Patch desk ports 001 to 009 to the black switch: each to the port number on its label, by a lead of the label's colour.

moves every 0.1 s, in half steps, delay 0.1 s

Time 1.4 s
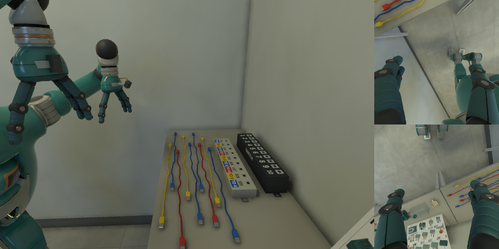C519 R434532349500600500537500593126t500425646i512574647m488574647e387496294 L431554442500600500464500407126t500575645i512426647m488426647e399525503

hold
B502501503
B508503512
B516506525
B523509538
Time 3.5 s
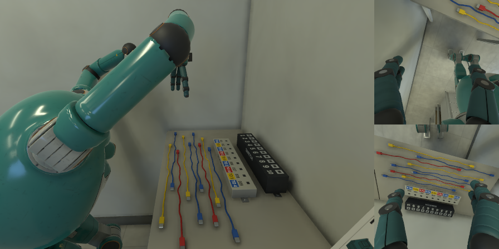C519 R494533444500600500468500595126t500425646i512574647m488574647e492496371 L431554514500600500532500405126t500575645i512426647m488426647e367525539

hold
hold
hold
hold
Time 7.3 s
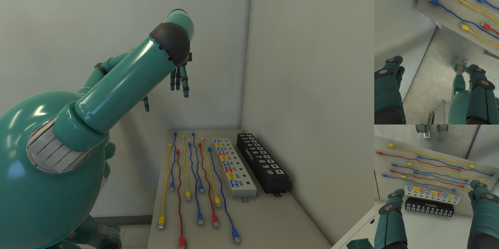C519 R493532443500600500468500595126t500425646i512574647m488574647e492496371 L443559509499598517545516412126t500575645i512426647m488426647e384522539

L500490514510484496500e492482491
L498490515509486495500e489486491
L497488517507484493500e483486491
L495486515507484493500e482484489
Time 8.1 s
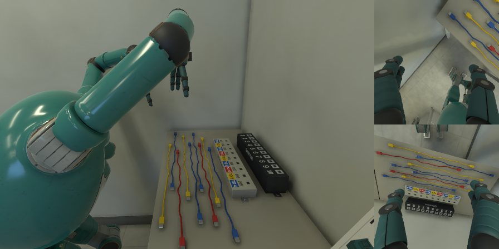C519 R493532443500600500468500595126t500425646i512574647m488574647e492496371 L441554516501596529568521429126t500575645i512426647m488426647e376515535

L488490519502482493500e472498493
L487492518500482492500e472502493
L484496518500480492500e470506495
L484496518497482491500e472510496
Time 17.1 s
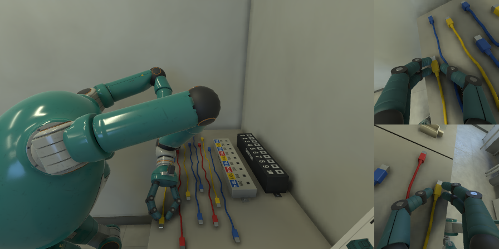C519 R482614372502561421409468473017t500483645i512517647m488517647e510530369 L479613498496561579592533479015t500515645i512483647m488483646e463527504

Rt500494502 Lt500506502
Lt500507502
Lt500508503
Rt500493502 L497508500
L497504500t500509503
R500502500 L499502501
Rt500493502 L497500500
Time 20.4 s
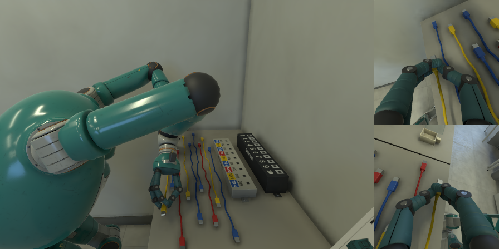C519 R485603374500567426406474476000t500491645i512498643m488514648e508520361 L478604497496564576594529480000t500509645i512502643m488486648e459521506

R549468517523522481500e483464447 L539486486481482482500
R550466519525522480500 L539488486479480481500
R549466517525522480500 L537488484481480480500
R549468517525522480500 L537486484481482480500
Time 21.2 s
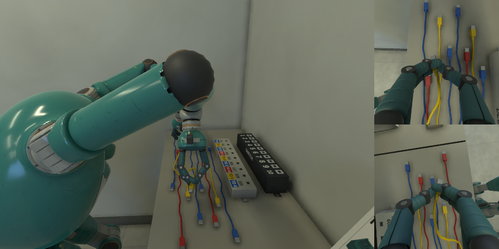C519 R506589383503590456400506505000t500491645i512498642m488514648e502510338 L494598490498584554600499504000t500509645i512502642m488486648e453518512

R549466520525522480500e486490470 L537488484479482481500e491498511
R550462527526522481500e488490478 L537488484478480479500e491500511
R550458536526522481500 L537488484479480481500
R550454539525522480500 L538486479479480481500
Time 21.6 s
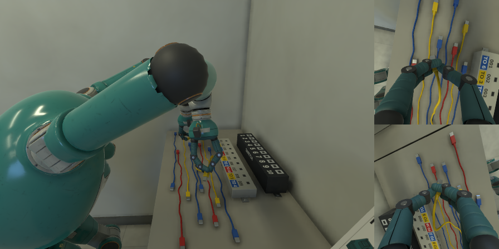C519 R517581388511596473404517524000t500491645i512498642m488514648e498507332 L503596486505592540597487519000t500509645i512502642m488486648e451517514

R551450543525522480500 L538486473479480481500
R551448546525522480500 L538484467479482481500
R551450546525520480500e504504507 L540482463479482481500
R549450544525520480500 L541480459481482480500
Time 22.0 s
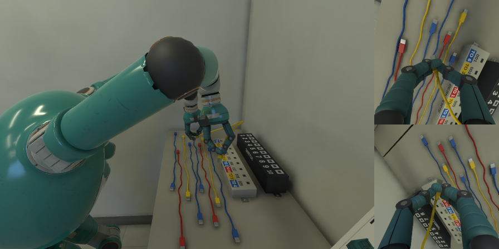C519 R528571398521597488413524543000t500491645i512498642m488514648e497505332 L511593481513595527590477536000t500509645i512502642m488486648e451518515

R549452544525522480500t500513494i500497498m500477489 L540482458481480480500
R549450547526522478500t500511495i500498499m500479490 L540482458478480479500
R549452547526522478500 L538484459479482481500
R551456543525520480500 L540482458479482481500e509496486
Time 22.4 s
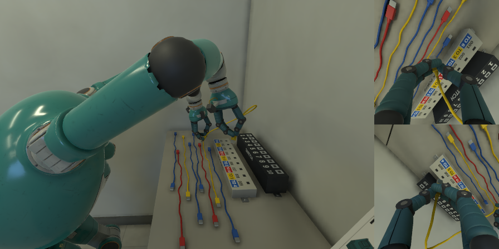C519 R539560408535594502426526561000t500491645i512498642m488514648e498505335 L520589471525596515580471553000t500509645i512502642m488486648e453518513

R551466540523520481500e501492521 L540482458479482481500
R553492536520518484500e506500521 L540482458479480481500
R553520530517514486500e513512520 L538484459479480481500
R556550522513510491500t500512495i500497499m500477489e519526518 L540486460479482481500
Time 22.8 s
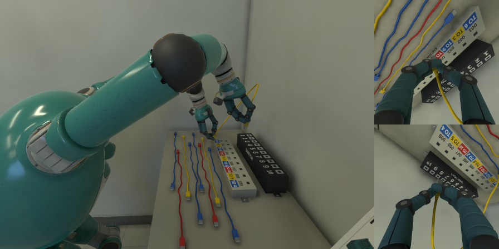C519 R552554418549586512440523577000t500491645i512498642m488514648e499505341 L530585461539592505565469570000t500509645i512502642m488486648e456518510

R557568518510508490500t500511496i500498499m500478490e523534519 L540490460479482481500t500489495m500521490
R557578515509508492500e523538516 L539502469479482481500
R556578516509506492500t500513494i500497498m500478489e523540519 L539518477479482481500
R555576515509506492500t500517491i500495497m500475487e523542522 L536534486481482482500
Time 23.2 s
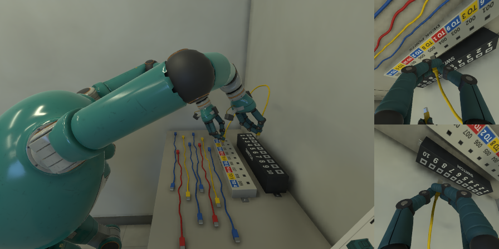C519 R563566422554583515446520582000t500490645i512498642m488513648e503511344 L538583454550586498552471581000t500509645i512502642m488486648e458520508

R552570515507506493500t500521489i500493496m500473486e520540525 L534542493484486485500
R546562512507506496500t500523487i500491494m500471484e518536525 L530542497488490490500
R538552511504504496500t500522488i500492495 L526536498493494493500
R527534505t500519490i500495497m500473486 L519524496
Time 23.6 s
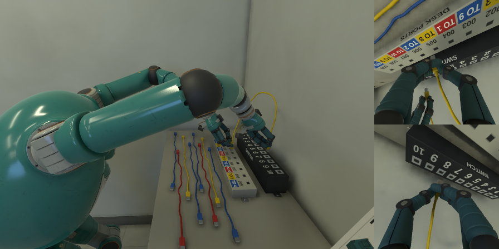C519 R574581425558579517451518585000t500491645i512496641m488513647e508519349 L546591452560580494540477589000t500509645i512502642m488486648e461527507

R514520503t500512494i500499500m500478489 L510516499
R507506502t500511495i500501500m500479490 L506506500500500500500
hold
hold
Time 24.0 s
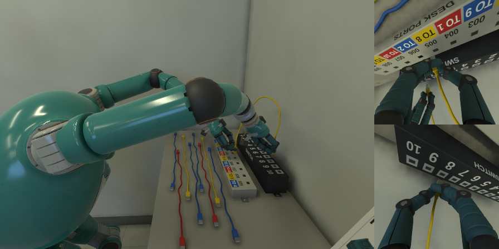C519 R578586426560579517452518586000t500490645i512497642m488513647e509523352 L549595452561579494538477589000t500509645i512502642m488486648e462529506

hold
R500502500
hold
hold
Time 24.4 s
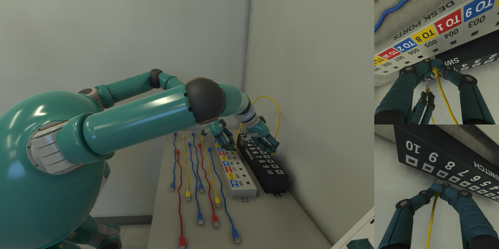C519 R578587426560578517452518586000t500490645i512498642m488513647e509523352 L549595452561579494538477589000t500509645i512502642m488486648e462530506

hold
hold
R500504503500502503500 L501506501501500501500
R500512506 L503510506501498504500
R500518508497504503500 L505516509
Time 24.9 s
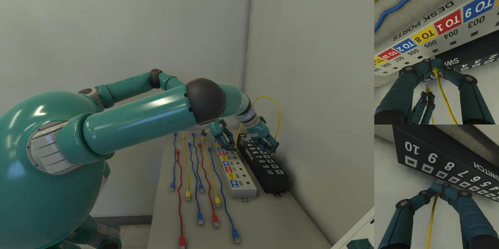C519 R578587427559579517452517586000t500490645i512498642m488513647e509523353 L549596452560580495538477589000t500509645i512502642m488486648e463530506

R501520507497504503500 L507518510501498504500
R500518506 L504516507
R500514500 L501512501
R501512499 L500512500
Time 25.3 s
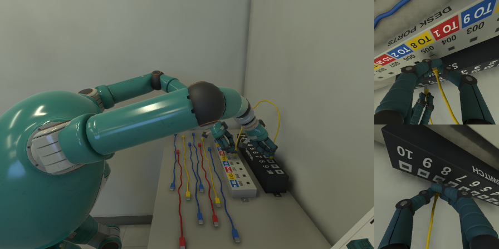C519 R578591428558580515454518587000t500490645i512498642m488513647e510525356 L550599454558581496538477590000t500509645i512502642m488486648e463532505

R500514500499500501500 L500512500
R500516500t500515493i500496498m500477488 L500512500
R500518500t500519491i500494497m500475487 L500510500
Rt500522488i500492496m500473486 Lm500521490
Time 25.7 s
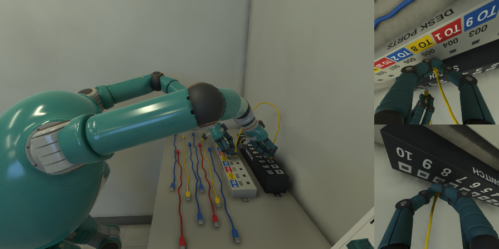C519 R578592428558580514454518587000t500489645i512497641m488512647e510526356 L550601454559581496538477590000t500509645i512502642m488486647e464533505

Rt500526486i500491495m500471484
Rt500528483i500489493m500469482 L503504500t500485493i500504497m500523488
Rt500529482i500488493m500468481 Lt500482491i500506496m500526486
Ri500489493 Lt500479489i500509495m500528485
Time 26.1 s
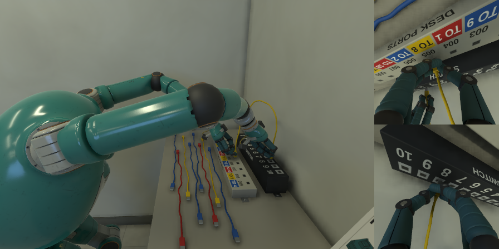C519 R578592428558580515454518587000t500490645i512495640m488512646e510526356 L550601454559581496538477590000t500509645i512503642m488487647e464533505

Rm500467481 Lt500476486i500510494m500530483
Lt500474484i500511493m500532481
Lt500472483i500512492m500534480
hold
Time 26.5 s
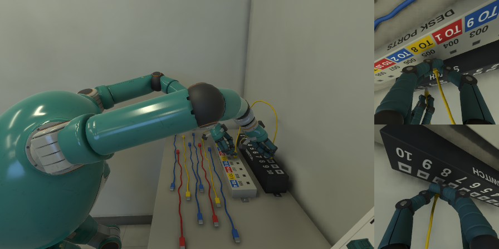C519 R578592428558580515454518587000t500490645i512494640m488512646e510526356 L550601454559581496538477590000t500509644i512504641m488487647e464533505

hold
Li500511493
R501514499
R501508499
R500498500
R501488499
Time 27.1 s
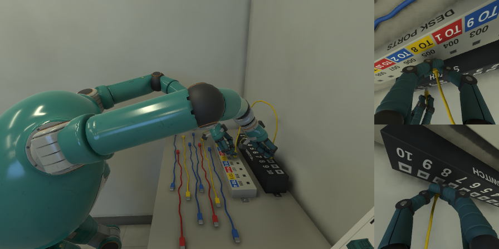C519 R578592428558580515453518587000t500490645i512494640m488512646e510526356 L550601454559581496538477590000t500508644i512505641m488487647e464533505

R503478500
R501474501t500523488i500494496m500470484
R500478500t500517492i500498499m500475487
Rt500511496i500502501m500479490
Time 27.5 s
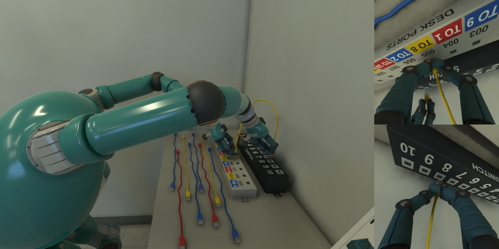C519 R578588428558581514453518587000t500490645i512494640m488512647e510525356 L550601454559581496538477590000t500508644i512505641m488487647e464533505

Ri500502501
Rm500480490
hold
hold
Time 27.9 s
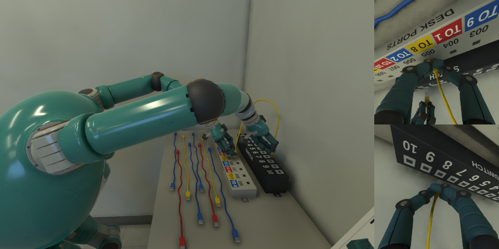C519 R578587428558581514453518587000t500489646i512496642m488512647e510524355 L550601454559581496538477590000t500508644i512505641m488487647e464533505

R500508500497502500500
R501514501493502498500
R501520501490502498500e499500523
R500520503490502498500
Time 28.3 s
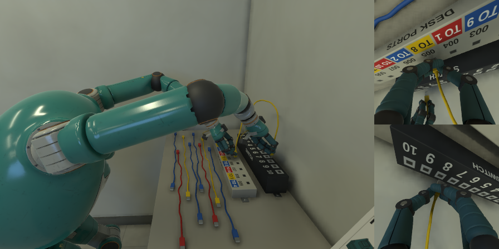C519 R578588428558581512454520587000t500489646i512496642m488512647e510525357 L550601454559581496538477590000t500508644i512505641m488487647e464533505

R499518501
R500516500497500500500
R501514499
R500512500
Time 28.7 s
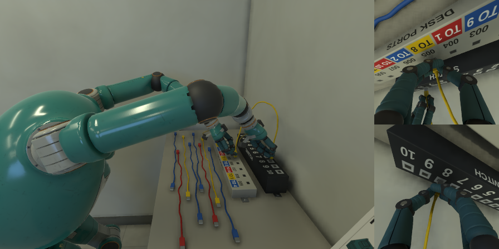C519 R578592428559581507455525586000t500489646i512496642m488512647e510525360 L550601454559581496538477590000t500508644i512505641m488487647e464533505

R500512500t500515493i500499499m500479490
R500512500t500519491i500496498m500477489
R500510500t500522489i500494497m500475487
Rt500525486i500492495m500472485
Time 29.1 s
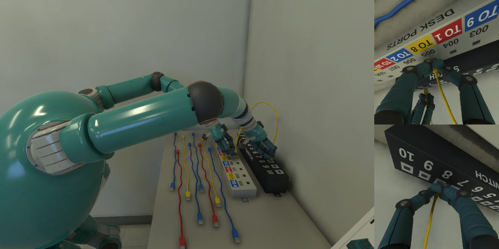C519 R578593428559580507455525586000t500489646i512496641m488512647e510526360 L550601454559581496538477590000t500508644i512505641m488487647e464533505

Rt500527484i500490494m500470483
Rt500530481i500489492m500467481
hold
Rt500529482i500489493 Lt500473484m500535479
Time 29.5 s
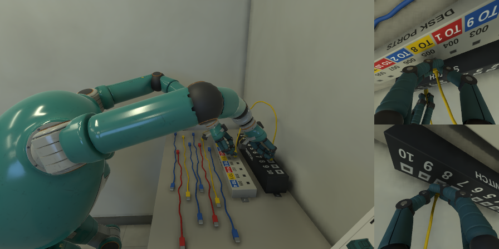C519 R578593428559580507455525586000t500490645i512494640m488512647e510526360 L550601454559581496538477590000t500508644i512505641m488487647e464533505

R500510500 L501506501
R501514499 L501510501
R503518500 L501514501
R503518500 L501518501
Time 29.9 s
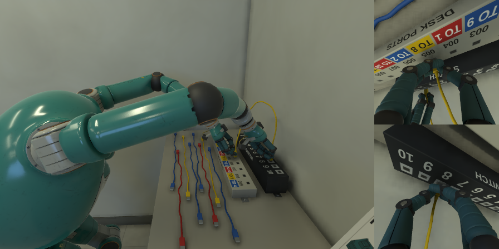C519 R578594428559580507455525586000t500491645i512494640m488512647e510526360 L550601454559581496538477590000t500508644i512505640m488487647e464533505

R500518500
hold
hold
hold
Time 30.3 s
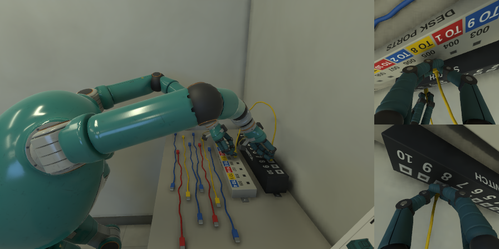C519 R578594428560580508455525586000t500491645i512494640m488512647e510527360 L550602454559580496537477590000t500508644i512505640m488487647e464534505

hold
R503520500 L501520501
R504524499 L501526501
R504528499 L501530501
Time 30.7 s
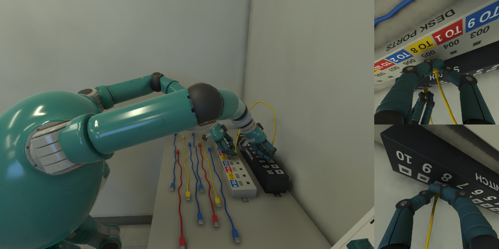C519 R578595428560580508455525586000t500491645i512494640m488512647e510527360 L550602454560580496537477590000t500508644i512505640m488487647e464534506

R504530499 L504530502
Rt500531479m500470485 L504526502
hold
R503524500 L503522503t500470480m500530485
R503520500 L503516503
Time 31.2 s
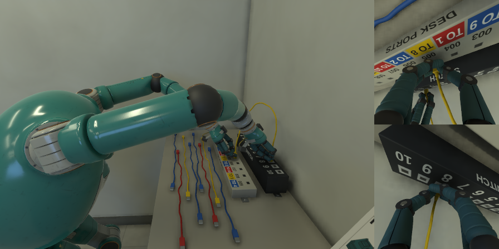C519 R578595428560579508456525586000t500491644i512494640m488513647e510528360 L550603454560580496537477590000t500508644i512505640m488487647e464535505

R501514501 L501510501e503494494
R500506500 L500504500
R500502500 L500500500
R499500501 L500498500
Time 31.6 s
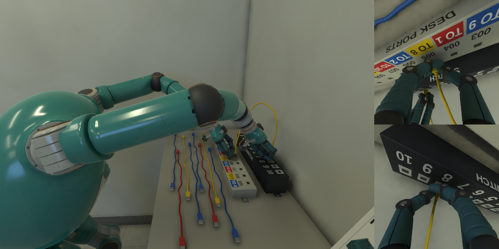C519 R578595428559580508455525586000t500491644i512494640m488513647e510527360 L550603454559581496538477590000t500508644i512505640m488486647e464534505

R499498501 L500498500
L500498500m500532483
Rt500528482i500491495m500470485 Lt500476485i500508495m500528486
Rt500523486i500495497m500474488 Lt500481489i500503498m500524489
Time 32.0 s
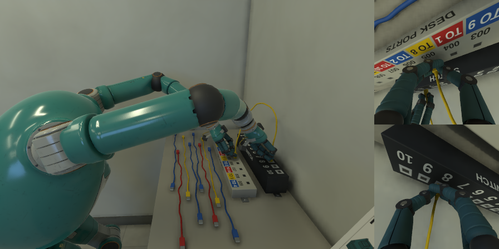C519 R578595428559581507455525586000t500491644i512494640m488513647e510527360 L550603454558581496538477590000t500508644i512505640m488486648e464533505

Rt500518491i500499500m500479491 L500498500t500486494i500499501m500519492
Rt500514493i500502501m500482493 Lt500488495i500499501m500518493
Lt500487494
L500498500
hold
Lt500485492i500502499m500520491
Lt500482490i500504498m500523490
Lt500479488i500507496m500525488
Rt500508497m500491497 Lt500489495i500503498m500513495
Rt500501500m500499500 Lt500501500i500499500m500501500
R500502500t500499500i500502500m500501500 Lt500502500i500498501m500499500
Rt500498499i500503500m500503499 Lt500503500i500496501m500498500
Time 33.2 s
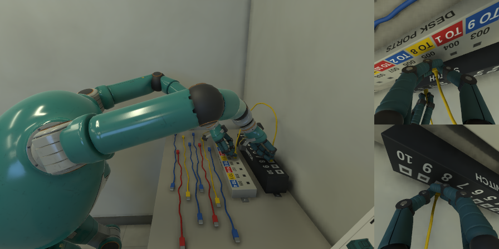C519 R578594428559581507455525586000t500490645i512496641m488514648e510527360 L550602454558581496538477590000t500509645i512503641m488485648e464533505

R501502501t500496499i500505500m500504499 Lt500503500i500495501m500497500
Rt500493500i500513503m500505499 Lt500506500i500487502m500495499
Ri500515504m500503499 Lt500506500i500486503m500497498
Ri500514505m500500499 Li500487504m500501499
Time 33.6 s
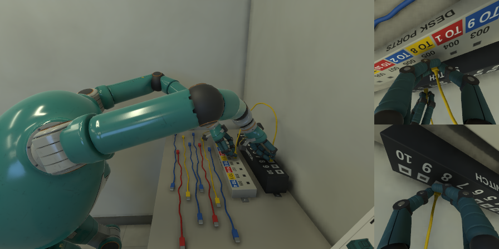C519 R578595428559581507455525586007t500485645i512501641m488518647e510527360 L550602454559581496538477590006t500513645i512498642m488481648e464533505

Ri500510503 Li500491503
Ri500506502 Lm500502500
Ri500504501m500499500 Lt500501501i500497501
hold
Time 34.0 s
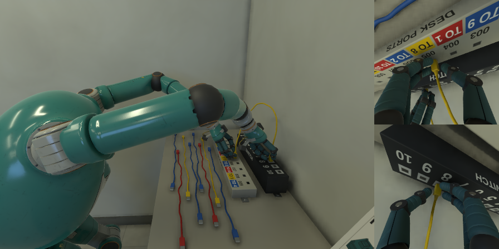C519 R578595428559581507455525586018t500482645i512515646m488518646e510527360 L550602454559581496538477590017t500517645i512485646m488482647e464533505

hold
Li500499500
R497498500 L497496500
R493492498 L492488500501500501500m500501500
R485478498 L480470502506504503500
R475462496e490466490 L466452504510510507500
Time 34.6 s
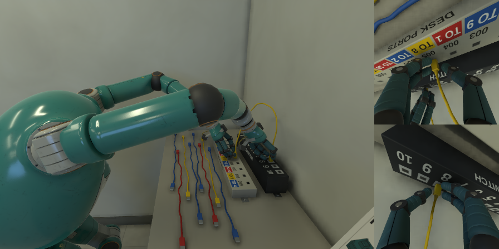C519 R577593428559581507455525586019t500482645i512517646m488518646e510525359 L549600454558581497538477589019t500518646i512483647m488482647e463531506

R462448497497498503500 L456444517514514512500
R452434495496496504500 L451452532518516516500
R445426494494494505500 L451470553520520522500
R442418494493494507500 L455488575522522521500
